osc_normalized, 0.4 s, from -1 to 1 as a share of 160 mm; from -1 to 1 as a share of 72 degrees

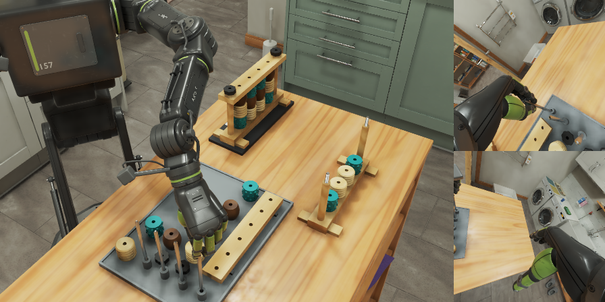R 580 -181 341, 0 0 -100, 100 0 0, 96, tips 15 -12 123, 21 106 124, 4 106 125, -13 107 122, -28 104 102. L 723 161 170, 0 0 -100, -98 -18 0, 0, tips 15 -40 125, 24 -53 126, 6 -51 125, -10 -41 62, -21 -39 57. Base. Camera 1302 27 938, -71 24 -66, 34 94 -2

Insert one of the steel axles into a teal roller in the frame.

[0.000, -0.003, 0.000, 0.000, 0.000, 0.000, -1.00, 0.000, 0.000, 0.000, 0.000, 0.000, 0.000, 0.000, 0.000, 0.000, 0.000, 0.000, 0.000, 0.000, 0.000, 0.000, -0.137, 0.308, 0.289, 0.000, 0.000, 0.000, 1.00, 0.000, 0.000, 0.000, 0.000, 0.000, 0.000, 0.000, 0.000, 0.000, 0.000, 0.000, 0.000, 0.000, 0.000, 0.000, 0.000, 0.000, 0.000]
